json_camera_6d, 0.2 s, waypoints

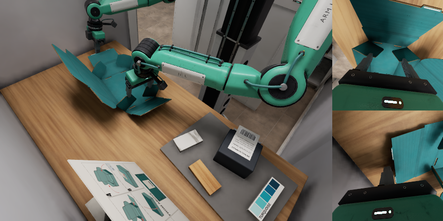R -358 -303 986, -15 74 66, 61 60 -52, 0. L -107 -86 758, -23 42 88, -80 43 -42, 86. Base. Camera 642, 6 -62 -78
{"right": {"position": [-0.358, -0.303, 0.986], "rotation": [0.779, -0.320, 0.539, 0.608, 0.596, -0.524], "gripper": 0.000}, "left": {"position": [-0.107, -0.086, 0.758], "rotation": [0.556, 0.797, -0.235, -0.799, 0.434, -0.416], "gripper": 0.086}, "base": [0.000, 0.000, 0.000]}

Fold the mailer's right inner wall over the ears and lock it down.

{"right": {"position": [-0.346, -0.307, 0.964], "rotation": [0.777, -0.327, 0.538, 0.615, 0.574, -0.540], "gripper": 0.000}, "left": {"position": [-0.104, -0.076, 0.768], "rotation": [0.563, 0.788, -0.249, -0.798, 0.440, -0.412], "gripper": 0.088}, "base": [0.001, 0.001, 0.000]}
